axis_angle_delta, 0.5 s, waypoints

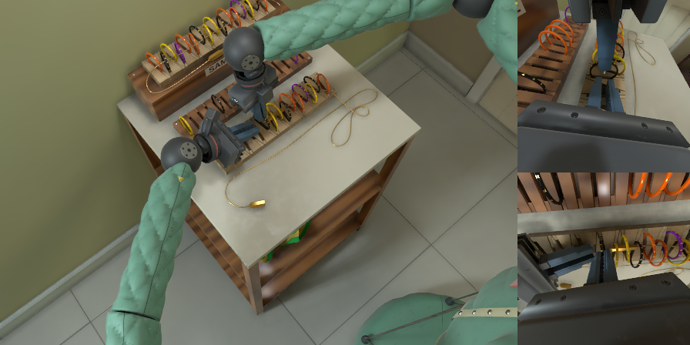R 789 42 63, -17 -1 -98, 10 -99 -1, 3. L 783 75 37, -5 -90 -43, -100 6 0, 10. Camera 337 422 1017, 32 -26 -91, -67 -74 -2

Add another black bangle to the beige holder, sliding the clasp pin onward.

right position: 0.0 0.0 -0.4; rotation: -0.14 -0.99 0.02 0.5; gripper: 1.8
left position: 0.1 0.0 -0.1; gripper: 1.0
